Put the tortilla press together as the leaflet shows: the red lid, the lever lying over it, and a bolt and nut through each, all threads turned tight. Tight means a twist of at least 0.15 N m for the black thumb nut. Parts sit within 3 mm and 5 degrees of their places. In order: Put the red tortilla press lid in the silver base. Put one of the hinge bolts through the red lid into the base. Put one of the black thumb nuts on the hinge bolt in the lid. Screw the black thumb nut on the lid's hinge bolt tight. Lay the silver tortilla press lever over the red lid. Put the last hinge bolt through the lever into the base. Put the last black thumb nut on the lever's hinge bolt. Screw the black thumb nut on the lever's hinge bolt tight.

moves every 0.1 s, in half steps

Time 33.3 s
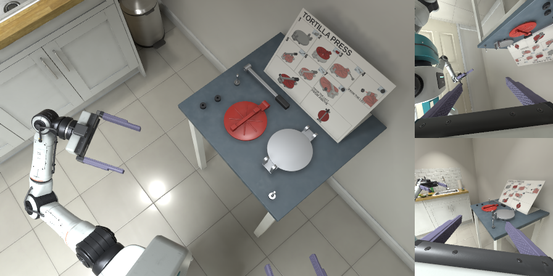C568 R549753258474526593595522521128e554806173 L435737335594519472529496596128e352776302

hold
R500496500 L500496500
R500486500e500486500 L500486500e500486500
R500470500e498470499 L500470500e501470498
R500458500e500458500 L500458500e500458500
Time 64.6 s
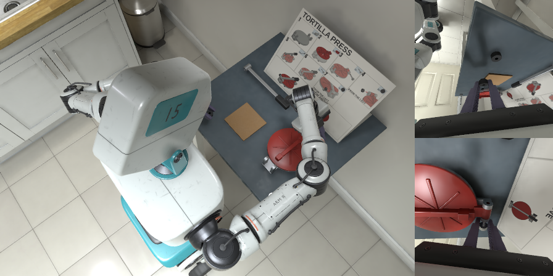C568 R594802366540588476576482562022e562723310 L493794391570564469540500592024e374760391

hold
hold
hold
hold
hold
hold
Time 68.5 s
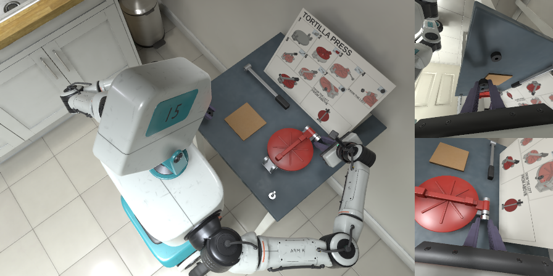C568 R594803366481584551579482559022e576736264 L493794391570564469540500592024e374760391

R501502503
R501500503
R501498503
R500496500
R498496499
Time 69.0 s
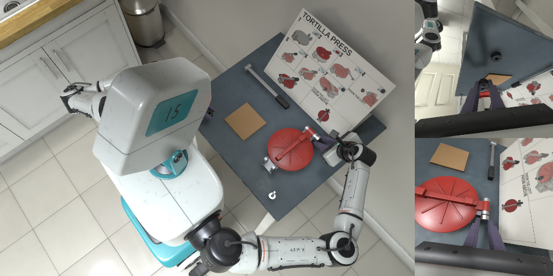C568 R594803366480584551578483560022e576736264 L493794391570564469540500592024e374760391

hold
R496498499
R496500499
R498502499
hold
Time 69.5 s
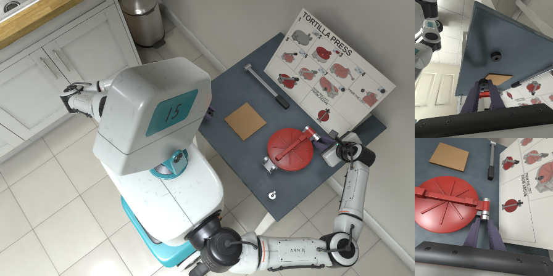C568 R594803366481584551579482559022e576736264 L493794391570564469540500592024e374760391

R500500500
hold
hold
hold
R497500501 L504500500497496503500
R497500503 L509500499492492505500
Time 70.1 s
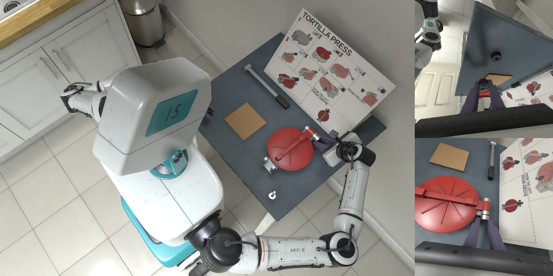C568 R594803366480584551579482559022e576736264 L494794391570564469539501592024e374760392

R496500505 L517502500483484511500
R497500503 L525504501476478514500
L536502500470472519500
R497500501 L545502499465466521500
L551502500464464523500
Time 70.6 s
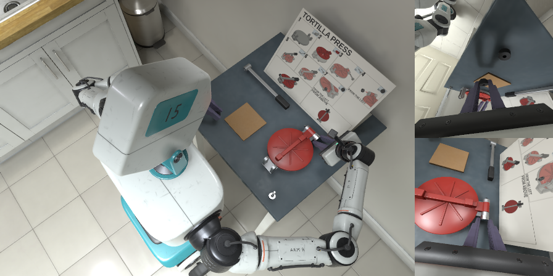C568 R593803367480584551579482559022e576736264 L502794391567567469516528595024e384764400

L554502498464464523500
L558502500464462523500
L559502501465462521500
L562500499466462522500
L562500499466462524500
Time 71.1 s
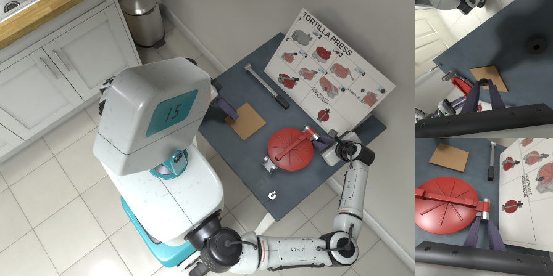C568 R593803367480584551579482559022e576736264 L518795390562571468475557579024e405773405

L564502500466462524500
L566504501466462522500
L566502501466462522500e590520488
L566502501466462524500
L568504500466462524500
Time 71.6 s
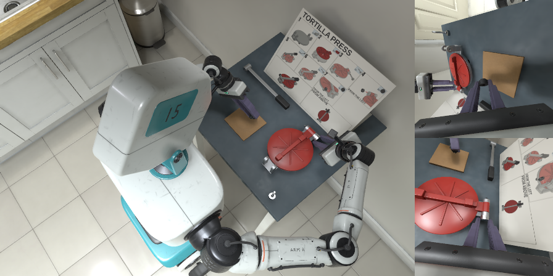C568 R593803367480584551579482559022e576736264 L536796390557574466439567542024e430779403

L568504500468462524500
L566504499468462524500
L566504499468462522500
L566506499468462522500
L566506499468462524500
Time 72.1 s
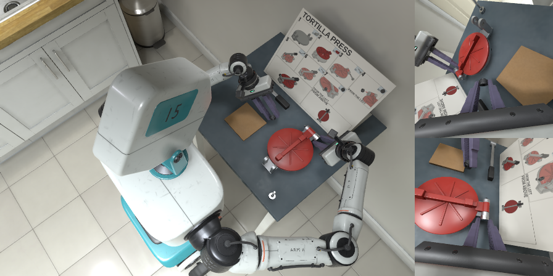C568 R593803367480584551579482559022e576736264 L554797389552576461417556497024e452777400

L565508496467462526500
L563508496468462524500
L562510495469462525500
L558512492471462526500
L548512490474466525500
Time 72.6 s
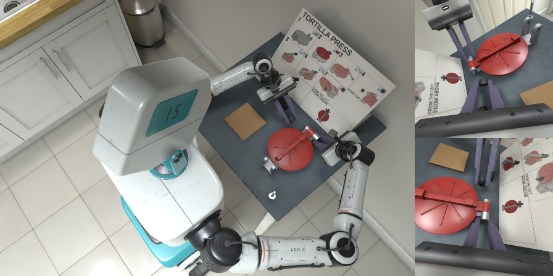C568 R593803367480584551579482559022e576736264 L571800387547576455415526454024e471770395

L538512490478472520500
L526510493484480513500
L517506495492488510500
L507502498497494503500
hold
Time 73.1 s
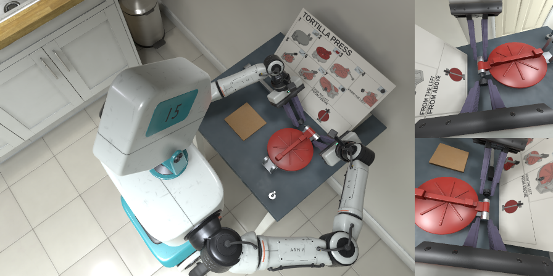C568 R593803367480584551579482559022e576736264 L578802385545576453422509438024e478765392

hold
L500498500500500500500
hold
L500500500
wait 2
L501500498
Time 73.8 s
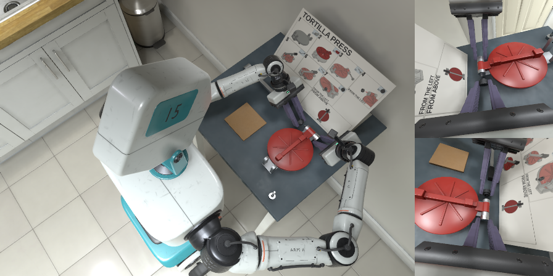C568 R593803367480584551579482559022e576736264 L578803385545576453422509438024e478765392

L503500497
L506500496
L507498494
L505500493
L505500493
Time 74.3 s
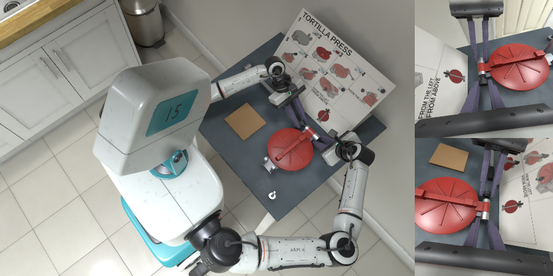C568 R593803367480584551579482559022e576736264 L579802384546576454422509438024e479765392

L505500491
L505500491
L505500493
L504500495501500498500
L503500497507500492500e490518488
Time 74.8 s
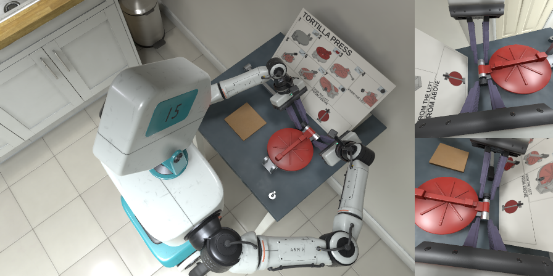C568 R593803367480584551578482559022e576736264 L580802383546576454422509438024e479765391

L503500499514500484500
L503500499520500475500
L503498499521500472500
L503498499524500470500
L503498499524500470500
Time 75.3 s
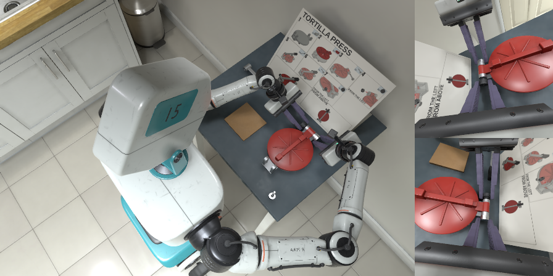C568 R593803367480584551578482560022e576736264 L581802383562571467428537442024e469775387

L503498499520500473500
L503498499516502480500
L503498497509502488500
hold
L501500496501500498500
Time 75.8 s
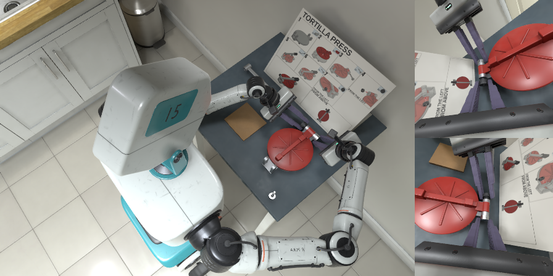C568 R593803367480584551579482559022e576736264 L581802383573564475434554448024e462781385

hold
hold
L501500496500500500510
L501500496500500500505
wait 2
L501500498
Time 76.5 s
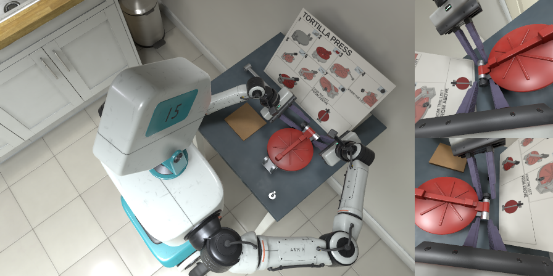C568 R593803367480584551579482559022e576736264 L582802383573564476434554448034e462781385

hold
hold
hold
L498494499
L495488496
L494480493495500507500
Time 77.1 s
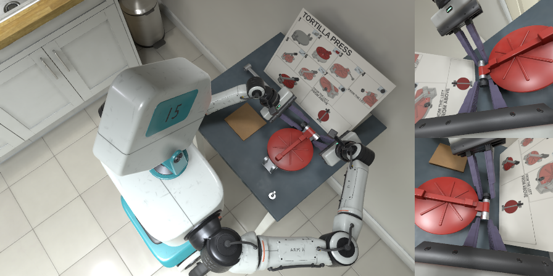C568 R593803367480584551579482559022e576736264 L581801383573564476435555448029e462781385

L496472492487500517500
L501470492478500526500
L503474491470500534500
L508478495469500538479
L511482498472500535500
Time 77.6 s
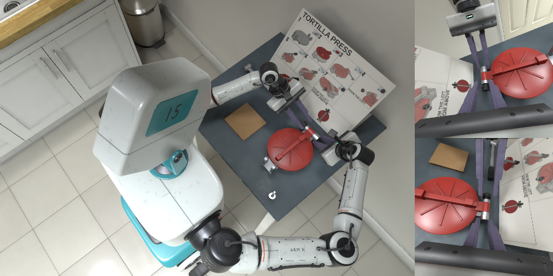C568 R593803367481584551579482559022e576736264 L581795381558573463425529440029e476769389

L514486503480500525500
L514492507491500514500
L517504513496500505500
L523518519
L510522508
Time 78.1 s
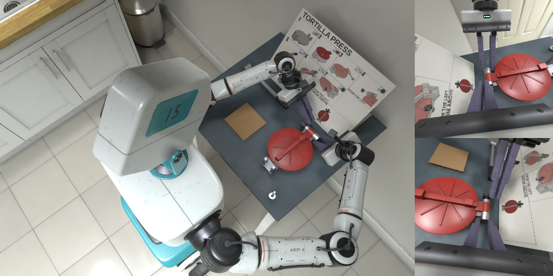C568 R593803367481584551579482559022e576736264 L586794383545576453422508438006e486757391

L478514484
L454510464e460562481
L443512458
L465500479
L507476511
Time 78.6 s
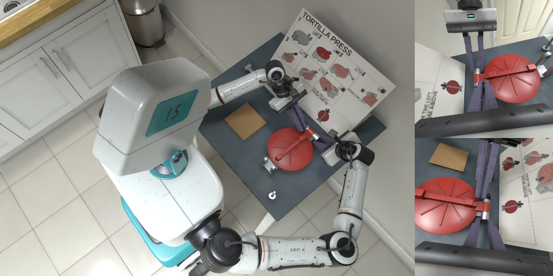C568 R593803367480584551579482559022e576736264 L578796376546576454423509437006e478768388

L539474533
L553504541
L530524524
L486518491
L455510466
